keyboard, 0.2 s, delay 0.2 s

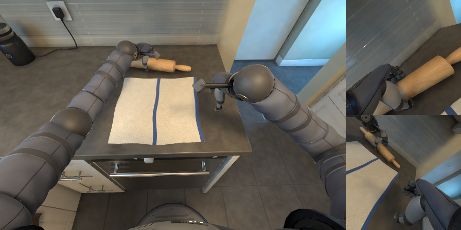R 143 408 358, 0 100 9, -2 -9 100, 57, tips 15 11 124, 21 83 125, 4 83 125, -12 84 122, -27 85 109. L -119 486 667, 6 95 30, -18 30 -94, 67, tips 15 -7 124, 21 -87 125, 4 -91 125, -12 -91 121, -28 -93 108. Base. Camera 1437, 0 81 58, 100 0 0

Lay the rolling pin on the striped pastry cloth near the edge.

L> thumb 0 -3 0 index 0 2 0 middle 0 2 0 ring 0 2 0 little 0 2 1
